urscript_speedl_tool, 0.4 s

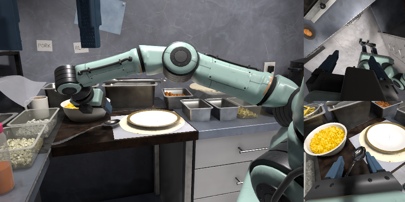R -193 224 765, 14 60 79, 99 -1 -17, 66. L -111 -7 267, 0 100 0, 53 0 85, 94. Camera 1214, 0 25 97, 100 2 0

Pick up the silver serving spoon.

speedl(in_tool([-0.038, -0.055, 0.007, 0.21, 0.20, -0.14]), a=5) # right
rq_move(77) # right
speedl(in_tool([0.000, 0.000, 0.000, 0.00, 0.00, 0.00]), a=5) # left
rq_move(0) # left
